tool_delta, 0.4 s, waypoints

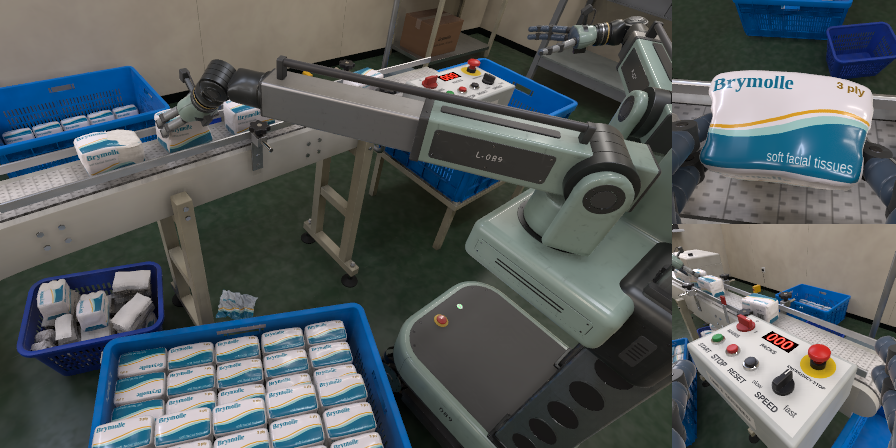R 640 389 1240, -95 28 14, 14 -2 99, 126, tips 0 -75 146, 12 74 147, -12 74 147. L -306 552 880, -49 72 48, 74 6 67, 90, tips 0 54 148, 12 -54 148, -12 -53 148. Camera 1389, 7 69 72, 99 -11 0

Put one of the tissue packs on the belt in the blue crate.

R500500500 L504484415503499496491t500499499i500504499m500503498
